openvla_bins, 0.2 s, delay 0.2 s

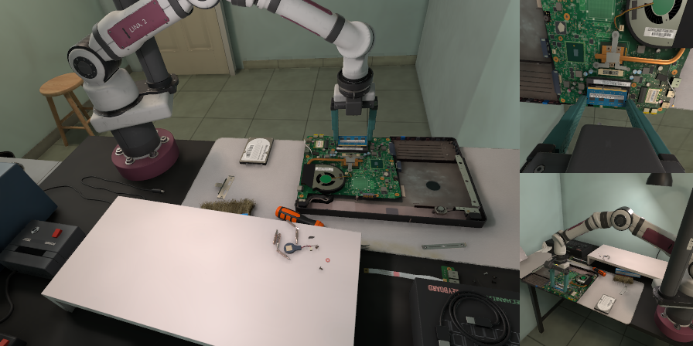R 225 -93 734, 21 61 77, -96 -4 29, 67. Camera 513, -14 -71 -69

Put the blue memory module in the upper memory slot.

127 129 128 129 123 130 181
